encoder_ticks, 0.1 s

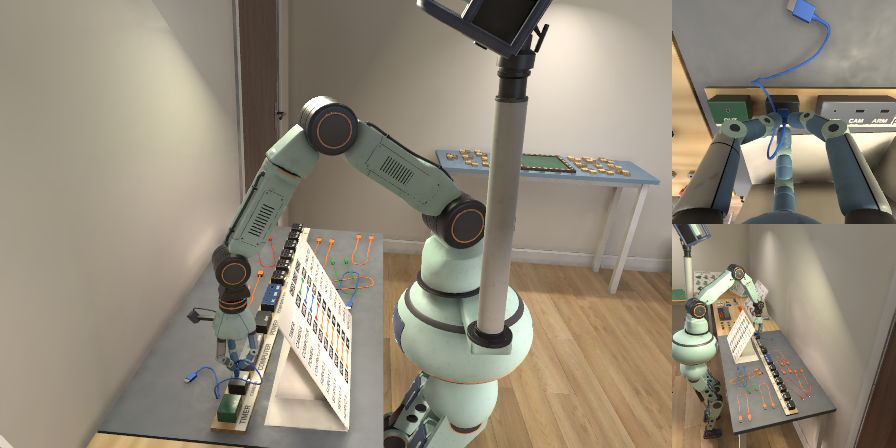R joints -21 44 102 -4 29 144, 463 183 83, 0 0 -100, -50 -87 0, 9, tips 0 -12 147, 11 7 146, -11 7 147. Torso joints 313. Base. Camera 191 1072 843, 6 -91 -41, -100 -8 4
1808,2553,3209,2003,2379,3690,9,0,-12,147,11,7,146,-11,7,147,313,0,0,2048

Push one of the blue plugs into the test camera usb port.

1808,2559,3208,2003,2374,3690,8,0,-12,146,11,6,147,-10,6,146,313,0,0,2048
